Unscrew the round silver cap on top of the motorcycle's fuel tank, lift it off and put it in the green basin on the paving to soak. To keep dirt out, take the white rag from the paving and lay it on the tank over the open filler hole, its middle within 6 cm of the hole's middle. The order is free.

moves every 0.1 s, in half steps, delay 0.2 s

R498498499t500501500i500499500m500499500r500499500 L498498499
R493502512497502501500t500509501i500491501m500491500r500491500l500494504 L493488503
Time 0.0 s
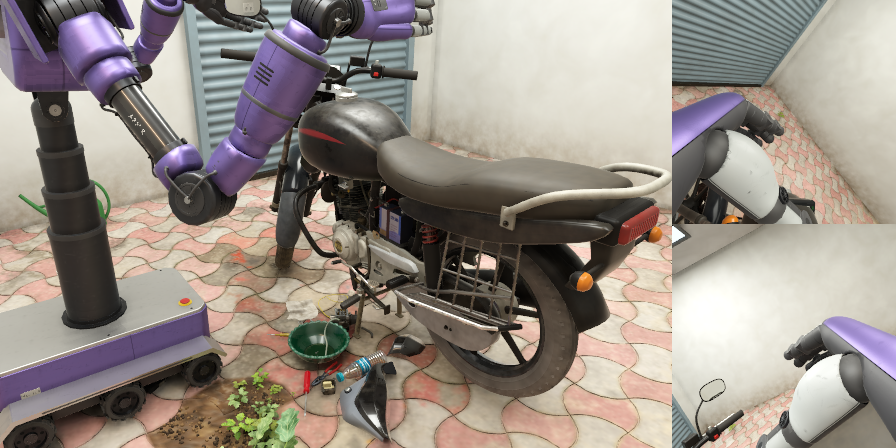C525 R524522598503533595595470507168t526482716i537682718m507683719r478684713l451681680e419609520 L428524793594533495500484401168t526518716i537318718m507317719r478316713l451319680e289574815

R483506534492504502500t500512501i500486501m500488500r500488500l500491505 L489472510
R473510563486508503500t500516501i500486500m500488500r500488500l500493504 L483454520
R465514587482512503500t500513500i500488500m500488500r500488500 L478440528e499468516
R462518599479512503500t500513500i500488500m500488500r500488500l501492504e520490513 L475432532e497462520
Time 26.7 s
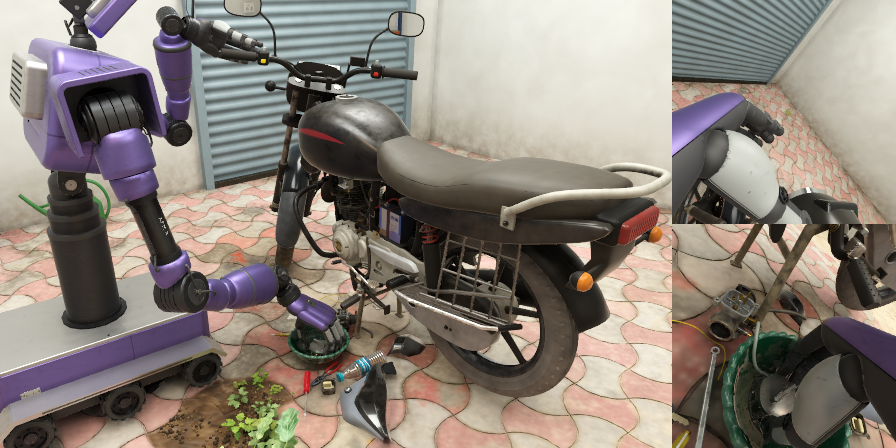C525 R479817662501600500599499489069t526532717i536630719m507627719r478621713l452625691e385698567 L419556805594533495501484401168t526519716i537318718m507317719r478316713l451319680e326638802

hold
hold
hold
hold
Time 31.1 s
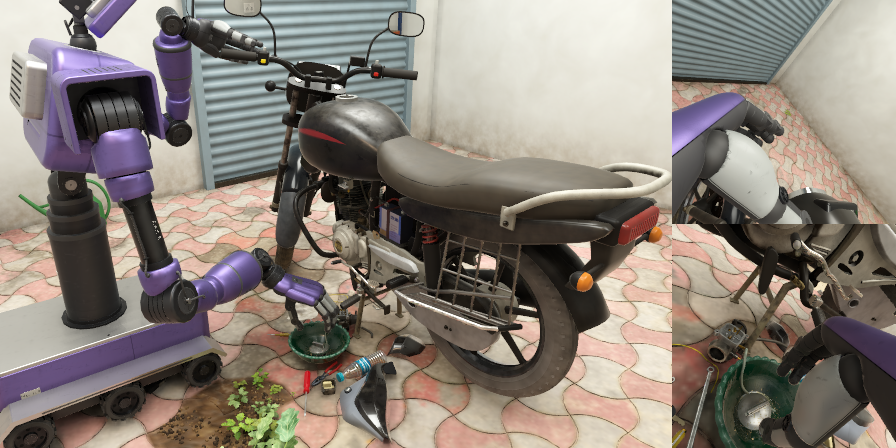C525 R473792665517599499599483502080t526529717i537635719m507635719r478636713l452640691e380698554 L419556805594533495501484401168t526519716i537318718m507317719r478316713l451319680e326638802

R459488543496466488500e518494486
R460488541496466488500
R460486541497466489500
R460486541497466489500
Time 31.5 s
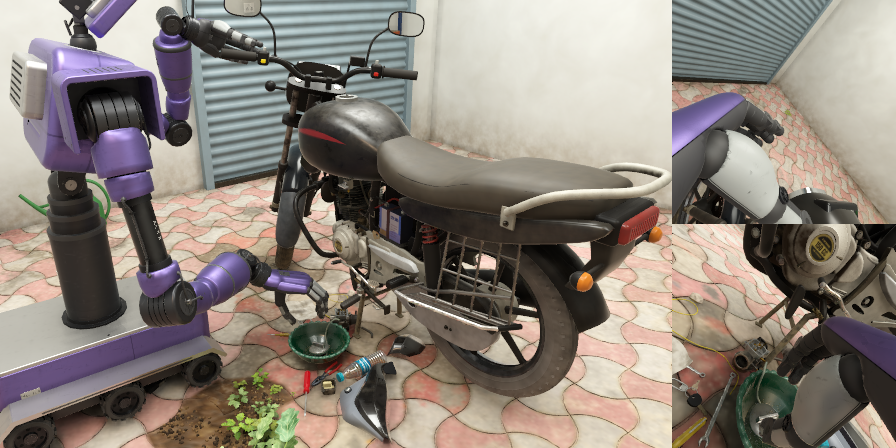C525 R465789674528596500592473527080t526529717i537635719m507635719r478636713l452640691e381697549 L419556805594533495501484401168t526519716i537318718m507317719r478316713l451319680e326638802

R463488541497466489500
R465492542497464489500e530490493
R470494545496464491500e537490497
R476496546494466491500e542490505
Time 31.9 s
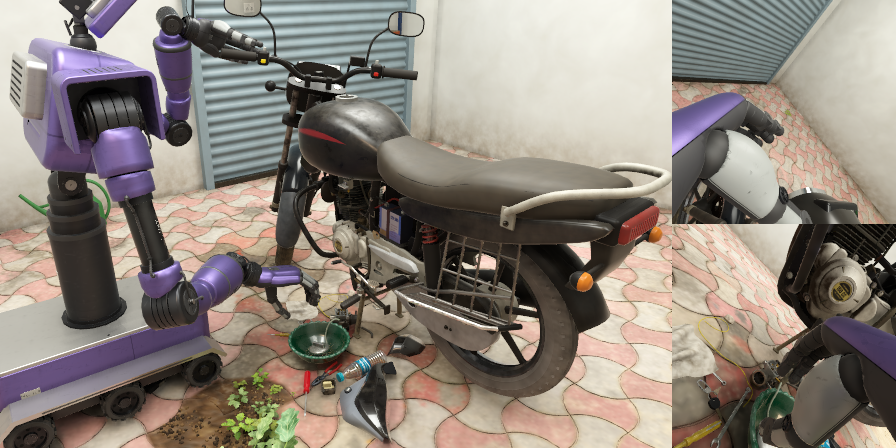C525 R458786683537593504580466550080t526529717i537635719m507635719r478636713l452640691e384696546 L419556805594533495501484401168t526519716i537318718m507317719r478316713l451319680e326638802

R481500549493466493500e548488513
R486504553493464496500
R491506553492464497500
R492506554490464496500
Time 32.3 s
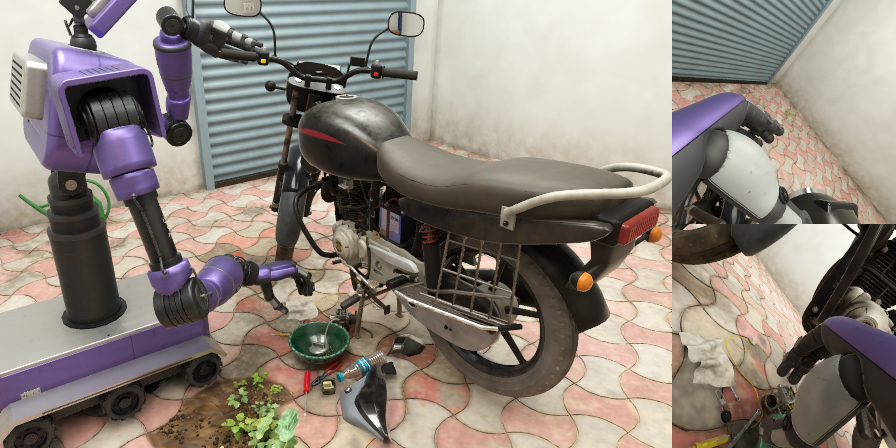C525 R453785694543590508561464571080t526529717i537635719m507635719r478636713l452640691e391694546 L419556805594533495501484401168t526519716i537318718m507317719r478316713l451319680e326638802

R493506557490464496500
R493504557492464497500e567480537
R494506555493464496500e569476541
R494506555493464496500e569472545
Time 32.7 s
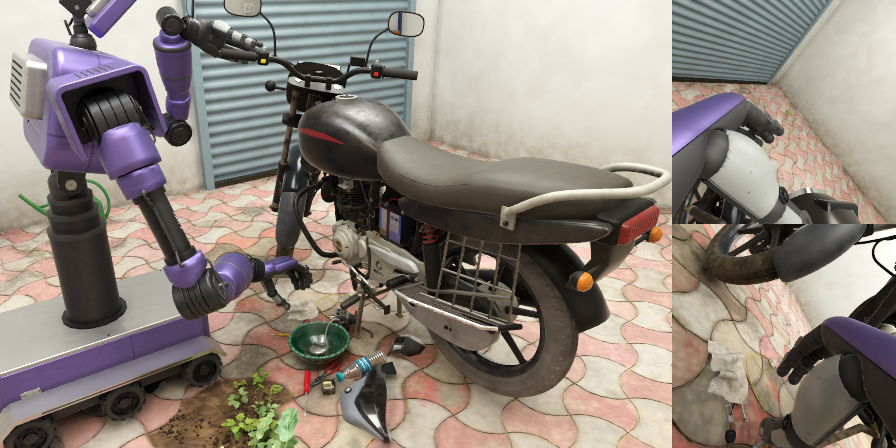C525 R452787707544589512538470587080t526529717i537635719m507635719r478636713l452640691e402691551 L419556805594533495501484401168t526519716i537318718m507317719r478316713l451319680e326638802

R494506555492466497500e569468552
R494504555492466497500
R494506555492464497500
R494504555491464499500
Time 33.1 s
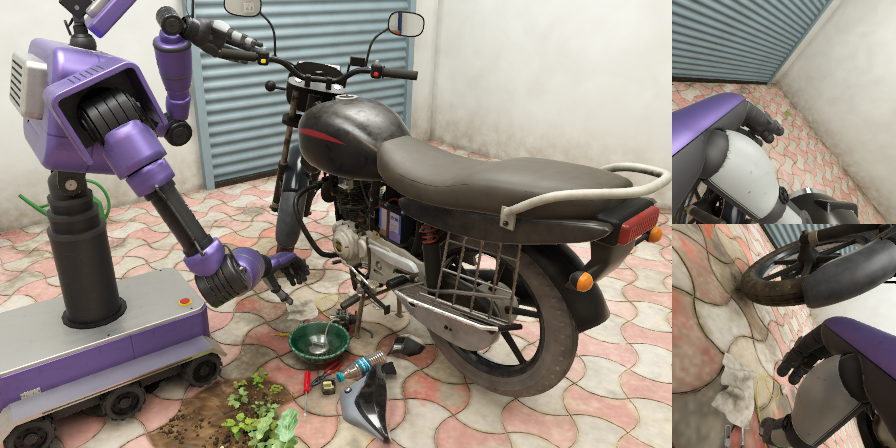C525 R450789717546588515516475595080t526529717i537635719m507635719r478636713l452640691e416685560 L419556805594533495501484401168t526519716i537318718m507317719r478316713l451319680e326638802

R494504555491464499500
R494502555491464499500
R496502547492470497500
R500500538494478499500
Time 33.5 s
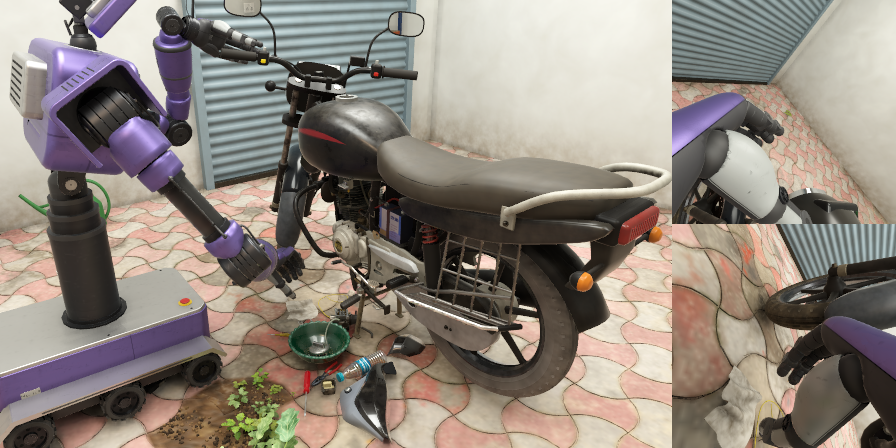C525 R448792731545587521486484598080t526529717i537635719m507635719r478636713l452640691e430677573 L419556805594533495501484401168t526519716i537318718m507317719r478316713l451319680e326638802

R498500522496486502500
hold
hold
hold
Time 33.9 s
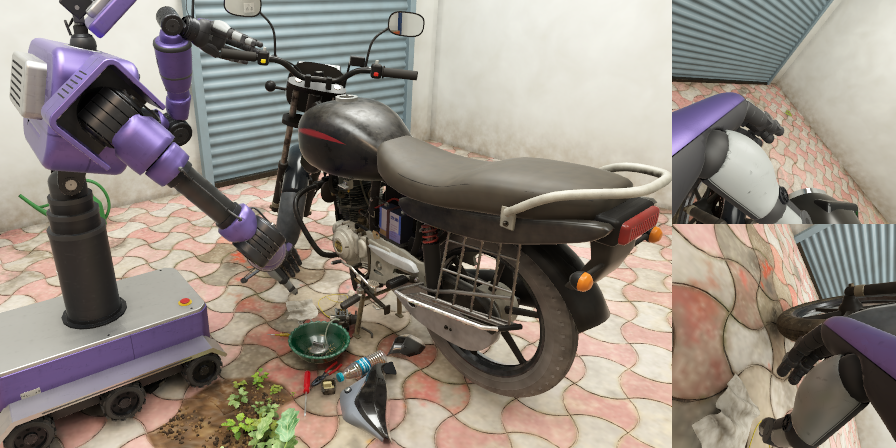C525 R448792738544587523472489595080t526529717i537635719m507635719r478636713l452640691e439668586 L419556805594533495501484401168t526519716i537318718m507317719r478316713l451319680e326638802

hold
hold
hold
hold
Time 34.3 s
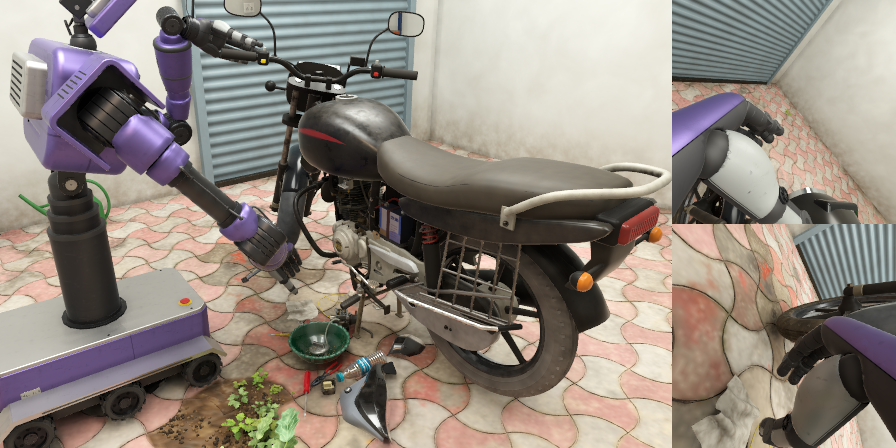C525 R448792738542587524472488595080t526529717i537635719m507635719r478636713l452640691e440668586 L419556805594533495501484401168t526519716i537318718m507317719r478316713l451319680e326638802

hold
hold
hold
hold
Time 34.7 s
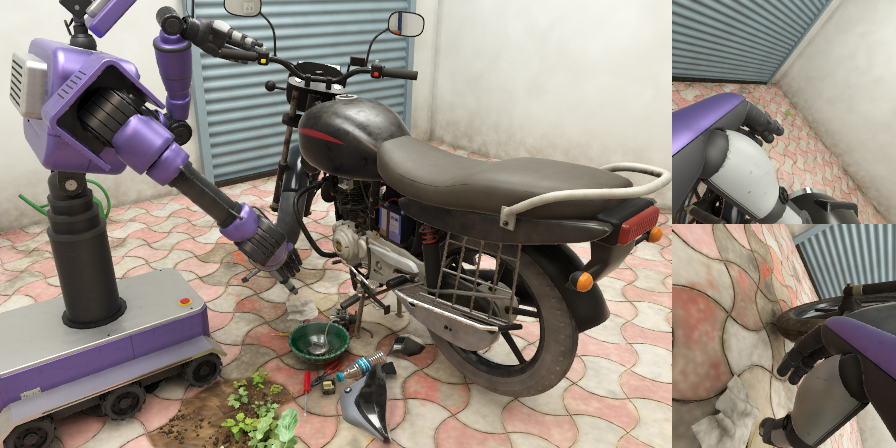C525 R448792738542587524472488595080t526529717i537635719m507635719r478636713l452640691e440668586 L419556805594533495501484401168t526519716i537318718m507317719r478316713l451319680e326638802

hold
hold
hold
hold
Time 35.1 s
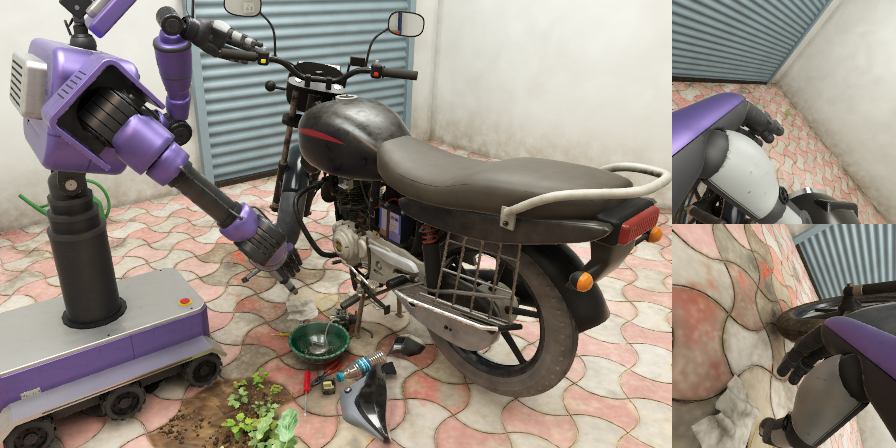C525 R448792738542587524472488595080t526529717i537635719m507635719r478636713l452640691e440668586 L419556805594533495501484401168t526519716i537318718m507317719r478316713l451319680e326638802

hold
hold
hold
hold
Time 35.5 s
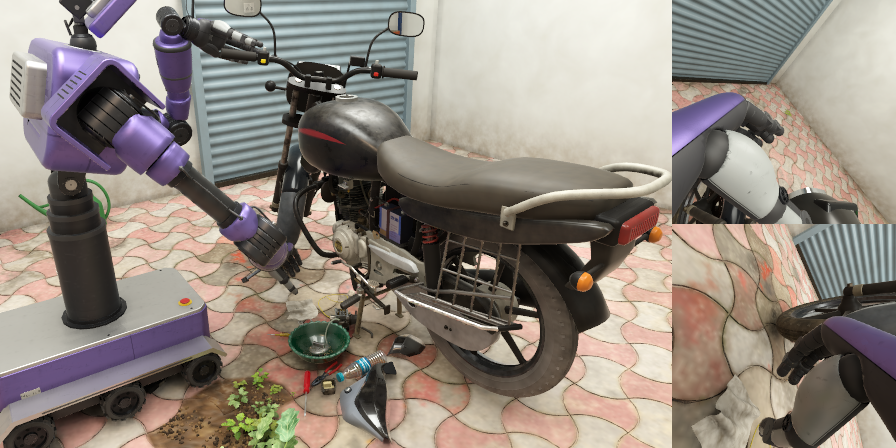C525 R448792738542587524472488595080t526529717i537635719m507635719r478636713l452640691e440668586 L419556805594533495501484401168t526519716i537318718m507317719r478316713l451319680e326638802

hold
hold
hold
hold
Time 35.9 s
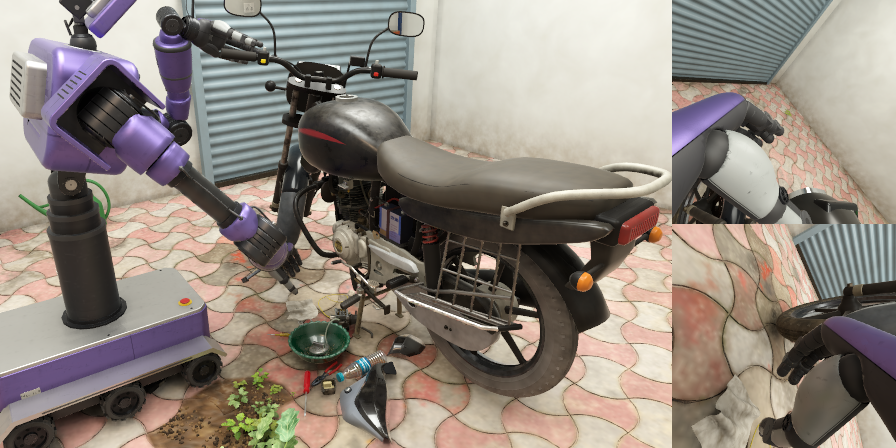C525 R448792738542587524472488595080t526529717i537635719m507635719r478636713l452640691e440668586 L419556805594533495501484401168t526519716i537318718m507317719r478316713l451319680e326638802

hold
hold
hold
hold
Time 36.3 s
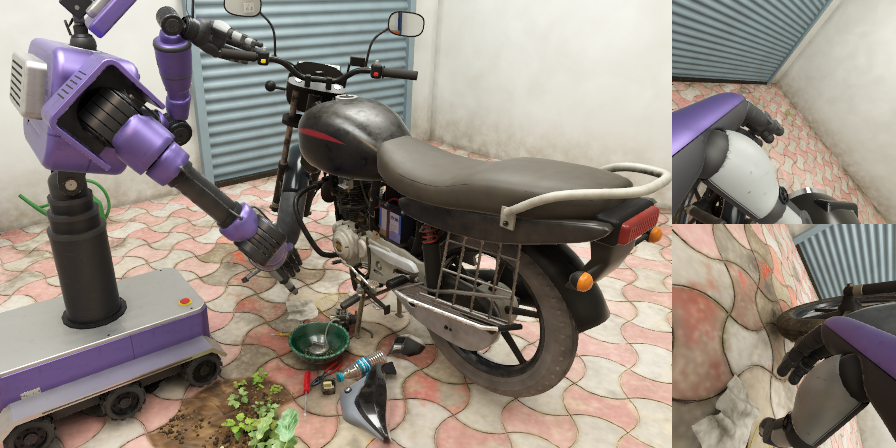C525 R448792738542587524472488595080t526529717i537635719m507635719r478636713l452640691e440668586 L419556805594533495501484401168t526519716i537318718m507317719r478316713l451319680e326638802

hold
hold
hold
hold
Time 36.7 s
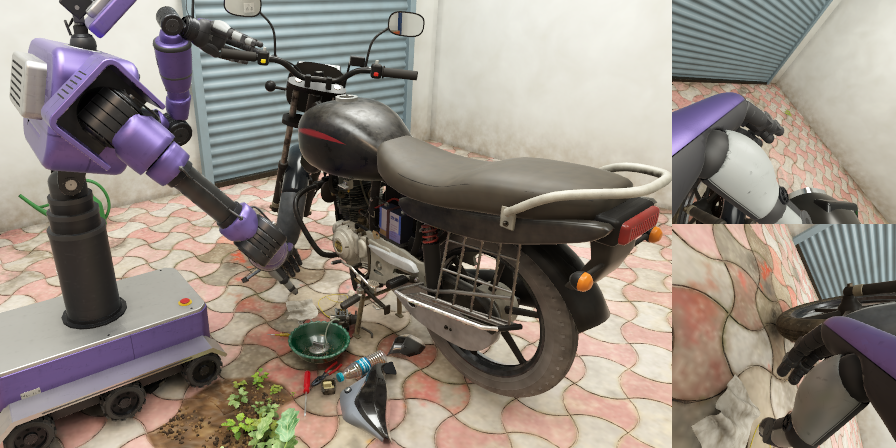C525 R448792738542587524472488595080t526529717i537635719m507635719r478636713l452640691e440668586 L419556805594533495501484401168t526519716i537318718m507317719r478316713l451319680e326638802

hold
hold
R503514502t500505500i500495500m500495500r500495500l500493501
R510532504
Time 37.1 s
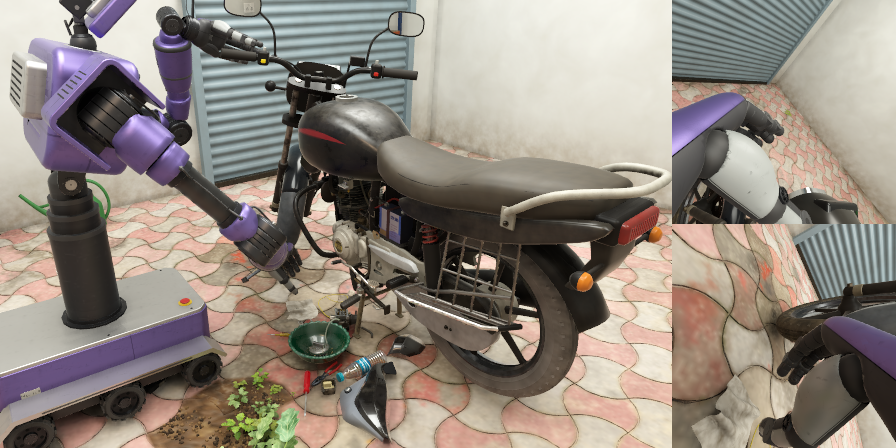C525 R448792738542587524472488595080t526529717i537635719m507635719r478636713l452640691e440668586 L419556805594533495501484401168t526519716i537318718m507317719r478316713l451319680e326638802

R515550507m500495500r500495500l500494500
R519558512t500504500i500496500m500495500r500495500l500496500
R520562513i500496500m500495500r500495500l500496500
R520560510503500499500t500504500i500496500m500495500r500495500l500495500
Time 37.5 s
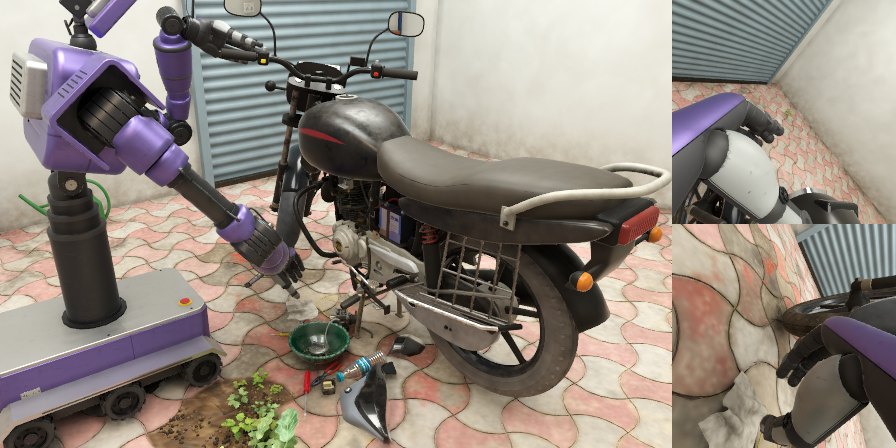C525 R450801740542588523472489595071t526533718i537630719m507630719r478631713l452633691e436670590 L419556805594533495501484401168t526519716i537318718m507317719r478316713l451319680e326638802

R515552507t500504500i500496500m500495500r500495500l500495500
R511540505t500504500i500496500m500495500r500495500l500495500
R507528504t500504500i500496500m500495500r500495500l500495500
R506522501t500504500i500496500m500495500r500495500l500495500
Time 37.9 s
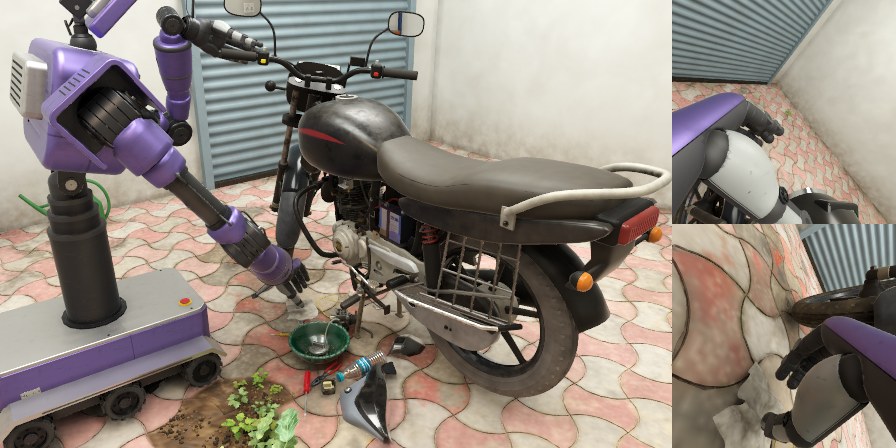C525 R455814742541588524471488595060t527538718i537625719m507623719r478624713l452627691e427675599 L419556805594533495501484401168t526519716i537318718m507317719r478316713l451319680e326638802

R502514501t500504500i500496500m500495500r500495500l500495500
R501508498t500504500i500496500m500495500r500495500l500495500
R500502500t500504500i500496500m500495500r500495500l500495500
Rt501505500i500496500m500495500r500495500l500495500
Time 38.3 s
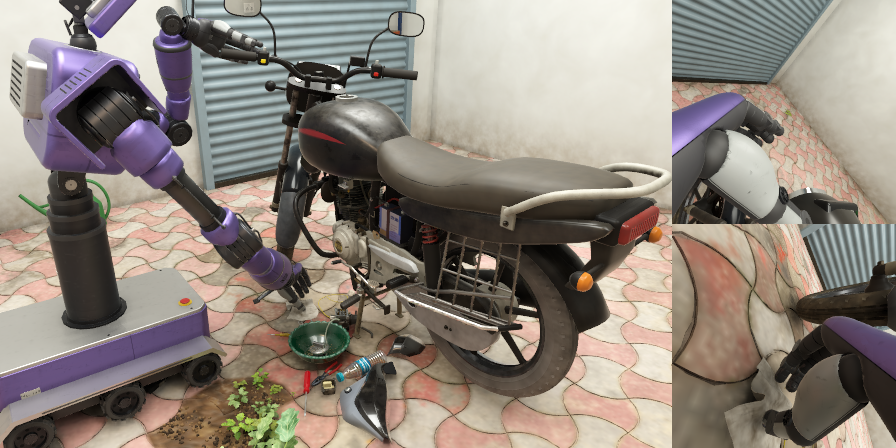C525 R455819743542588524471488595051t526542718i537620719m507617719r478618713l452621691e420678603 L419556805594533495501484401168t526519716i537318718m507317719r478316713l451319680e326638802

R502500501t501505500i500496500m500495500r500495500l500495500
Rt502506500i500496500m500495500r500495500l500495500
Rt502507500i500496500m500495500r500495500l500494500
Rt502507500i500496500m500495500r500495500l500495500
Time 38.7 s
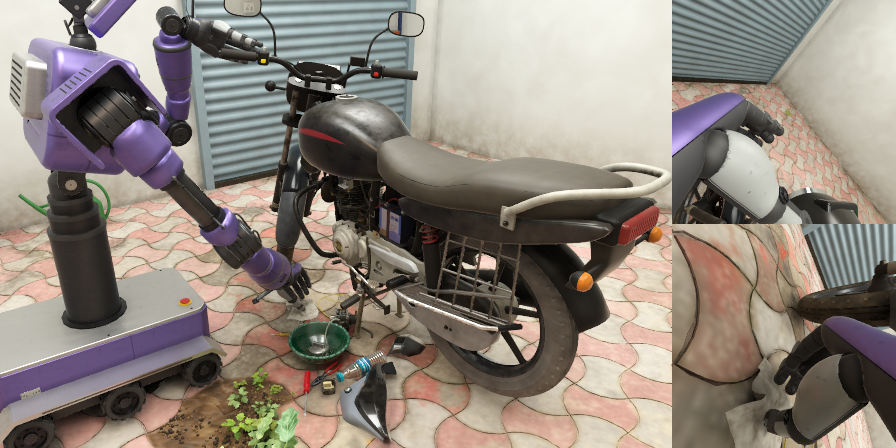C525 R455819742542588523472489595043t525544718i537615719m507610719r478611713l452614691e420679603 L419556805594533495501484401168t526519716i537318718m507317719r478316713l451319680e326638802

Rt502508499i500496500m500495500r500495500l500494500
Rt502509499i500496500m500495500r500495500l500494500
Rt502509499i500496500m500495500r500495500l500494500
Ri500496500m500495500r500495500l500494500
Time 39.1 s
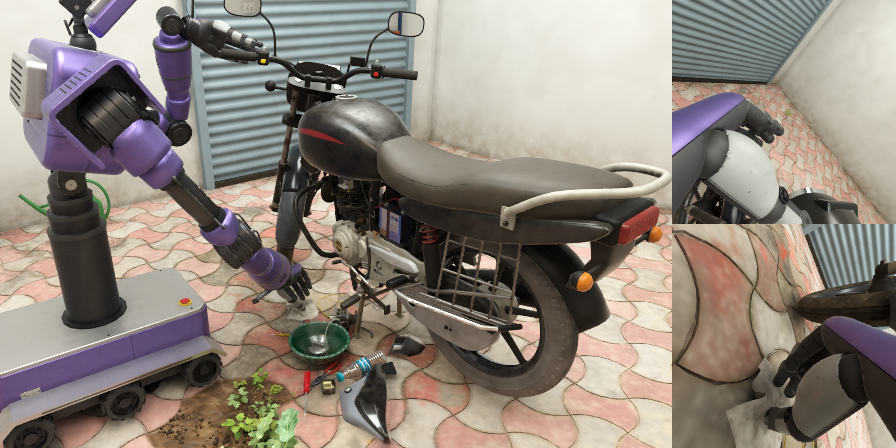C525 R455819742543588523472489595034t524547718i537610719m507604719r478605713l452607691e420679603 L419556805594533495501484401168t526519716i537318718m507317719r478316713l451319680e326638802

Rt502507500i500496500m500495500r500495500l500494500
Rt501506500i500496500m500495500r500495500l500494500
Rt501506500i500495500m500495500r500495500l500494500
Rt501507500i500495500m500495500r500495500l500494500
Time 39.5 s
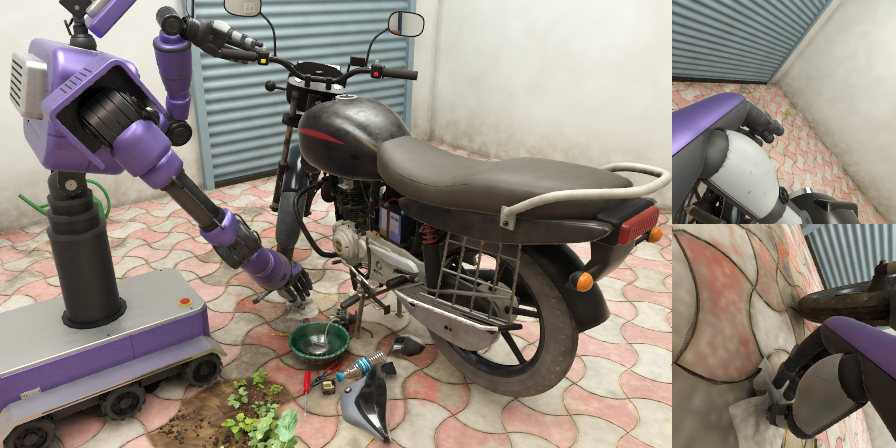C525 R456819742542588523472488595021t525554718i537605719m507598719r478599713l452600691e419679604 L419556805594533495501484401168t526519716i537318718m507317719r478316713l451319680e326638802

Rt501507500i500495500m500495500r500495500l500495500
Rt501506500i500495500m500495500r500495500
Rt501507500i500495500m500495500r500495500
Rt500507500i500495500m500496500
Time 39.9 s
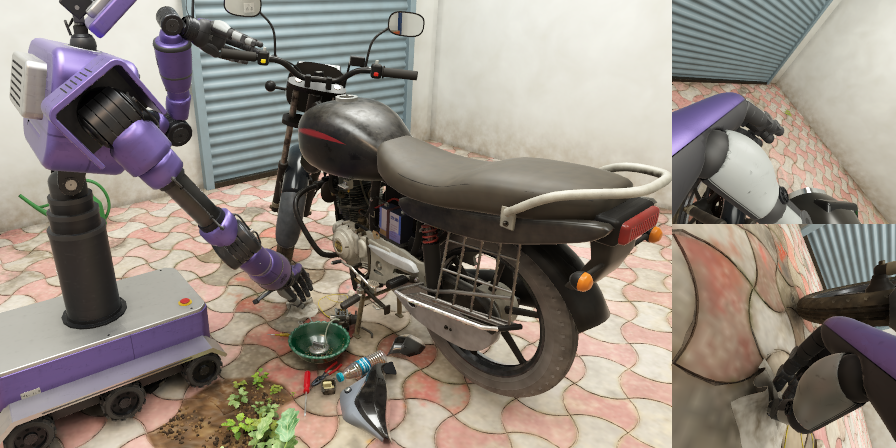C525 R456819743542587524472488595008t526561718i537599719m507592719r478593713l452593691e419679604 L419556805594533495501484401168t526519716i537318718m507317719r478316713l451319680e326638802

Rt500507500i500494500
Rt500507500i500494500
Rt500507500i500493500
Rt500507499i500493499
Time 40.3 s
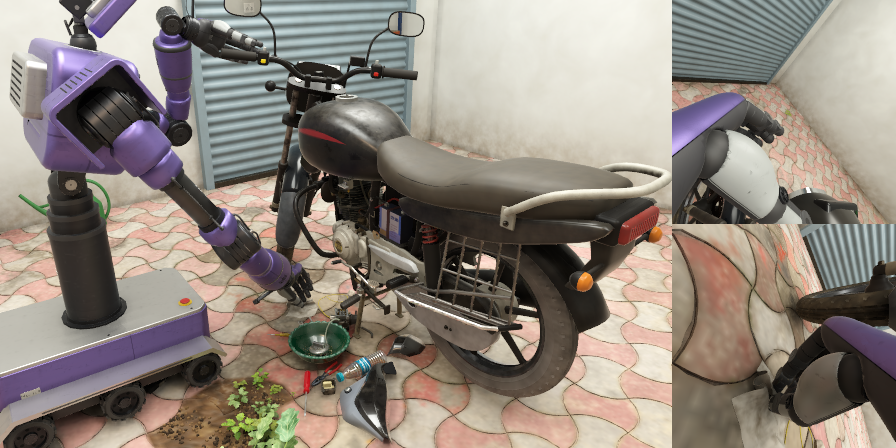C525 R456819743542587524472487595000t526568718i537595720m507588719r478588713l452592691e419679604 L419556805594533495501484401168t526519716i537318718m507317719r478316713l451319680e326638802

Rt501512496i499492497m500498499
Rt502523492i499486495m500495498
Rt503528490i498486494m501495497
Rt502522493i499490496m500498498
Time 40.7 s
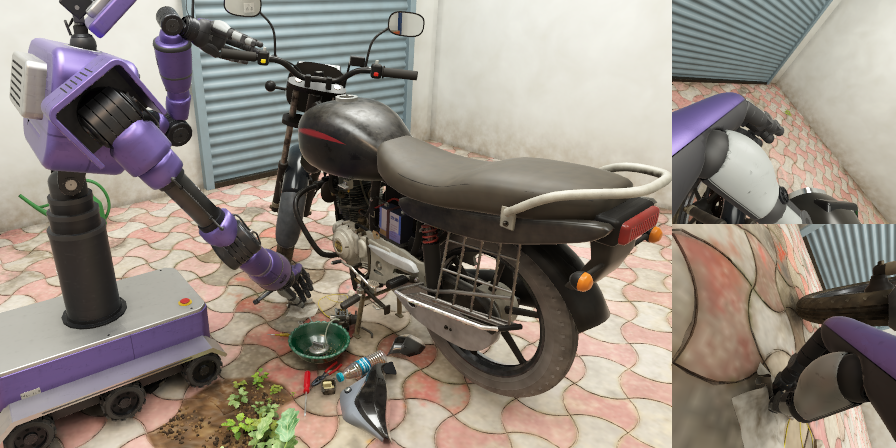C525 R456819743542587524472487595000t525568719i537590720m507586719r478588713l452592691e419679603 L419556805594533495501484401168t526519716i537318718m507317719r478316713l451319680e326638802

Rt502518495i499492497m500501500
hold
hold
R498494499m500499500
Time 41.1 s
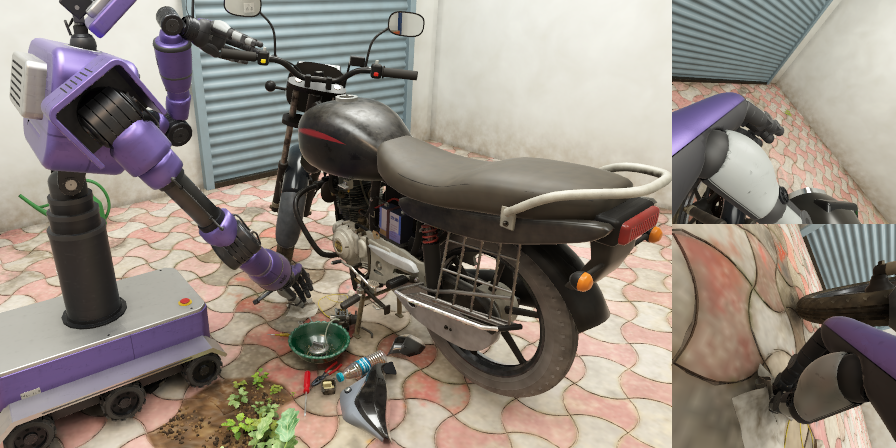C525 R456819743542587524472488595000t525568719i537589720m507585718r478588713l452592691e419679603 L419556805594533495501484401168t526519716i537318718m507317719r478316713l451319680e326638802

R498484499
R498470496
R493452493t502519494
R487436490t503522493i499490496m500499499
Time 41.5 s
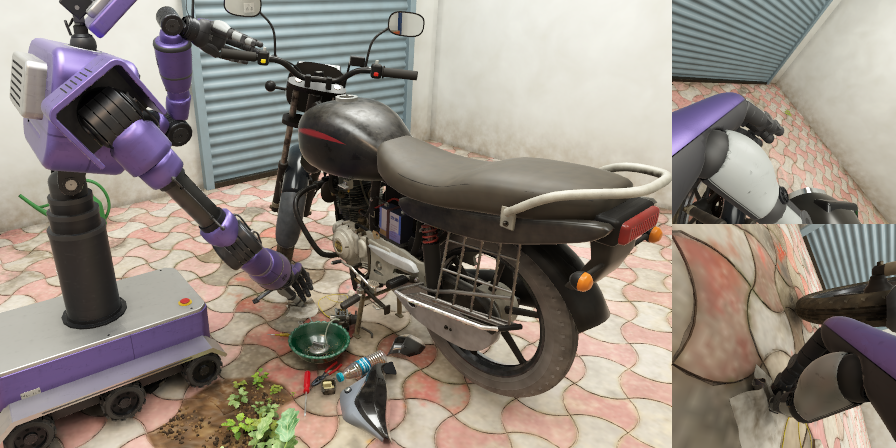C525 R456817742543587524472488595000t525568719i537589720m507585718r478588713l452592691e420679602 L419556805594533495501484401168t526519716i537318718m507317719r478316713l451319680e326638802

R483424478t503524492i499489496m500498499e572456464
R479418466t503527491i498488495e577448456
R480416457t503529490i498487495m501497499e568450451
R478420456t504531489i498485494m501497498
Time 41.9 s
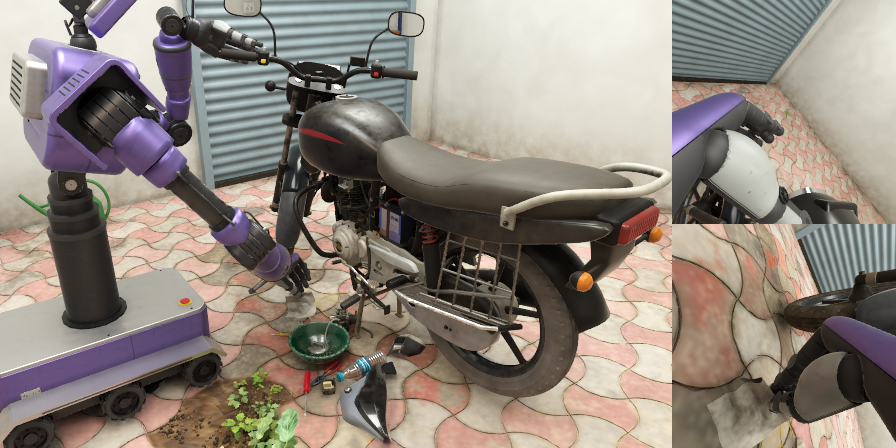C525 R453802739544587524472487595000t525569719i538589720m507584718r478588713l452592691e431674592 L419556805594533495500484401168t526519716i537318718m507317719r478316713l451319680e326638802

R480432460
R486448470
R490474482
hold
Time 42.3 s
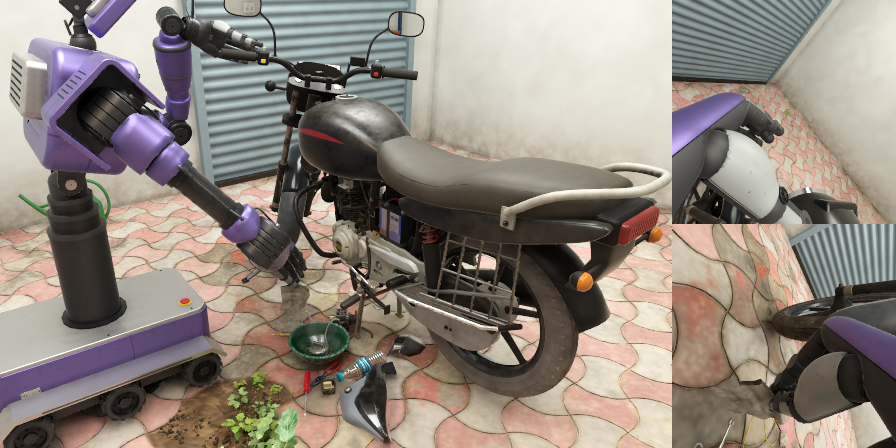C525 R450786730543587525472487595000t525569719i537589720m508583717r478588713l452592691e443665577 L419556805594533495500484401168t526519716i537318718m507317719r478316713l451319680e325638802

R499500502
Rt504529490i499487495m500498499
Rt503522493i499490496m499500500
R498498499499500502500t502517494i499492497m500501500
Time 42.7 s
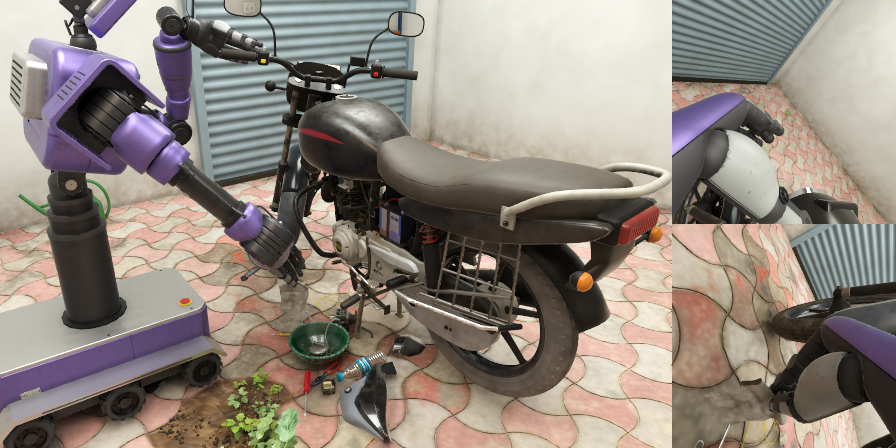C525 R449784729542587524472487595000t525569719i537589720m508583717r478588713l452592691e446663575 L419556805594533495501484401168t526519716i537318718m507317719r478316713l451319680e326638802

hold
hold
hold
hold
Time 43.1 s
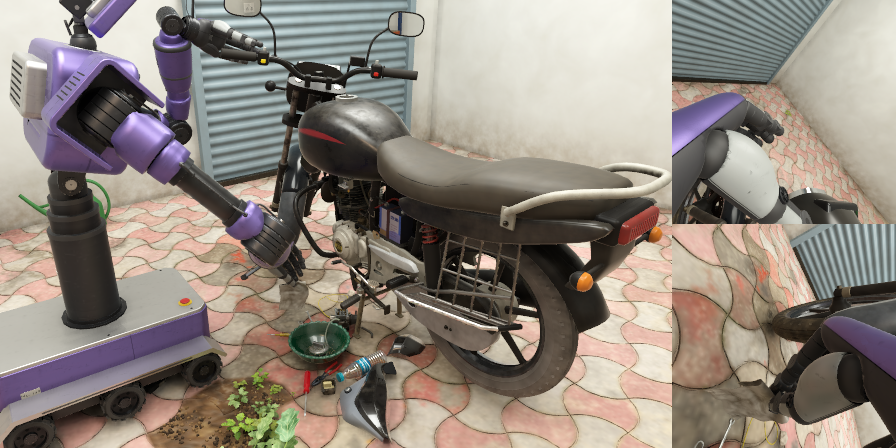C525 R449784729542588524472488595000t525568719i537588720m507584717r478588713l452592691e447662576 L419556805594533495501484401168t526519716i537318718m507317719r478316713l451319680e326638802

hold
hold
hold
hold
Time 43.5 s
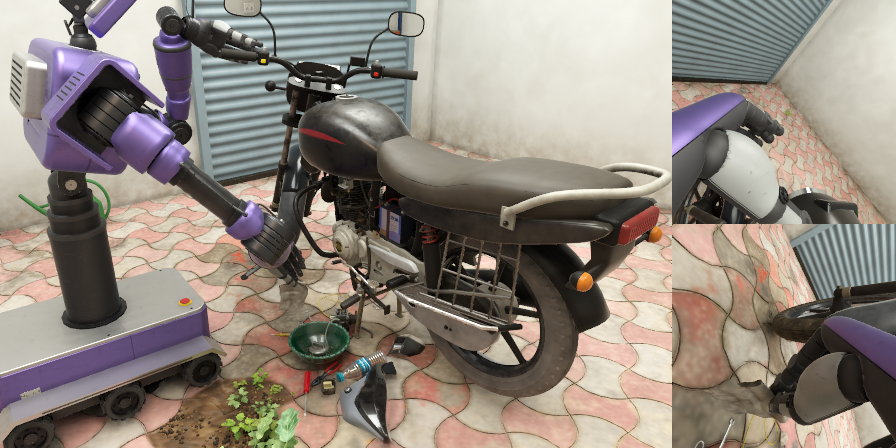C525 R449784729542588524472488595000t525567719i537588720m508584717r478588713l452592691e447662576 L419556805594533495501484401168t526519716i537318718m507317719r478316713l451319680e326638802

hold
hold
hold
hold
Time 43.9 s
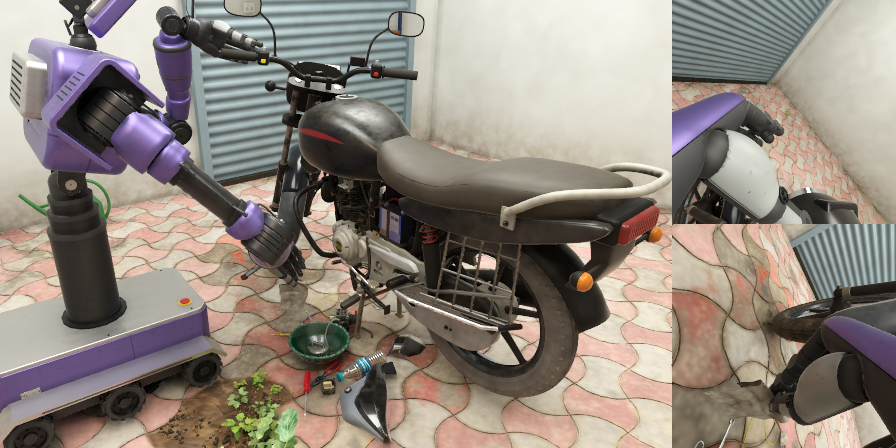C525 R449784729542588524472488595000t525567719i537588720m508584717r478588713l452592691e447662576 L419556805594533495501484401168t526519716i537318718m507317719r478316713l451319680e326638802

hold
hold
hold
hold
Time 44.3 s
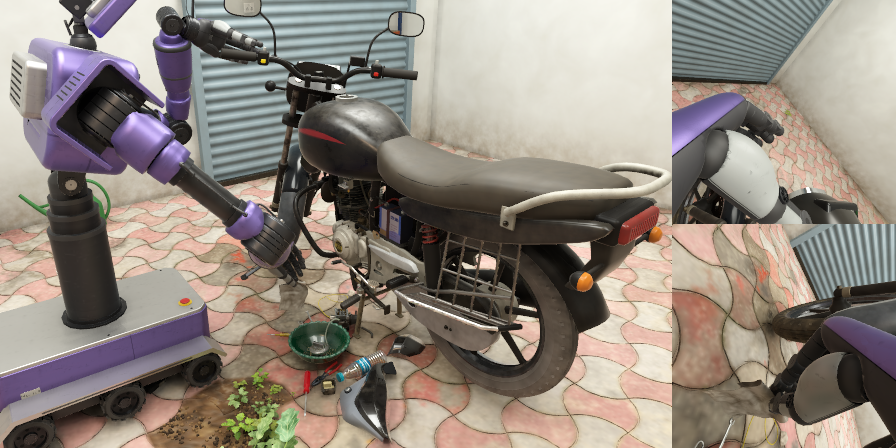C525 R449784729542588524472488595000t525567719i537588720m508584717r478588713l452592691e447662576 L419556805594533495501484401168t526519716i537318718m507317719r478316713l451319680e326638802

hold
hold
hold
hold
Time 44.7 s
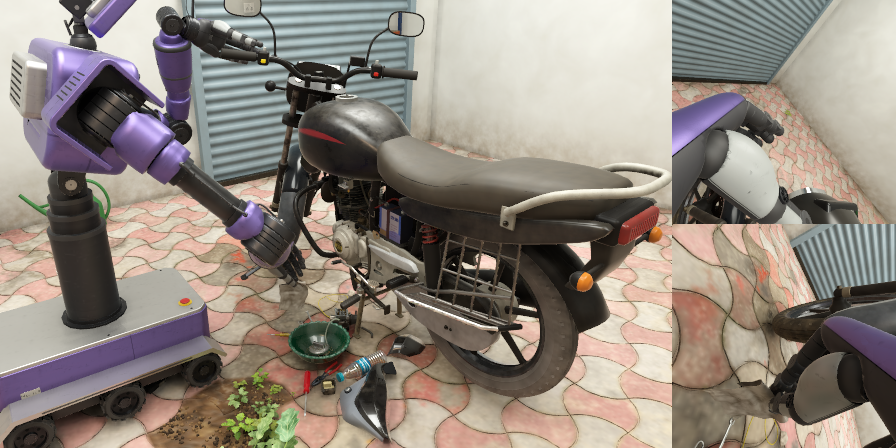C525 R449784729542588524472488595000t525567719i537588720m508584717r478588713l452592691e447662576 L419556805594533495501484401168t526519716i537318718m507317719r478316713l451319680e326638802

hold
hold
hold
hold
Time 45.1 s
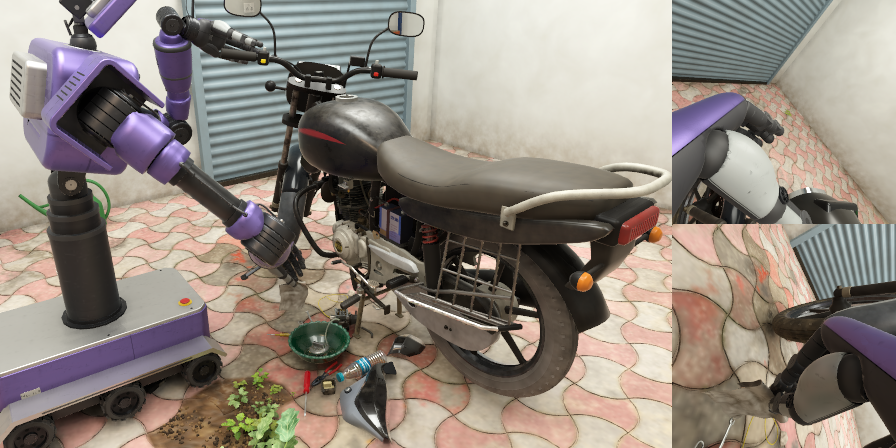C525 R449784729542588524472488595000t525567719i537588720m508584717r478588713l452592691e447662576 L419556805594533495501484401168t526519716i537318718m507317719r478316713l451319680e326638802

hold
hold
hold
hold
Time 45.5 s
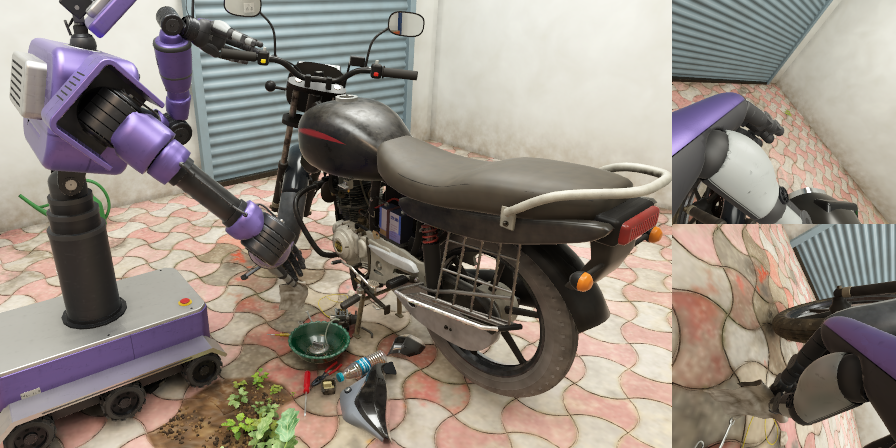C525 R449784729542588524472488595000t525567719i537588720m508584717r478588713l452592691e447662576 L419556805594533495501484401168t526519716i537318718m507317719r478316713l451319680e326638802

hold
hold
hold
hold
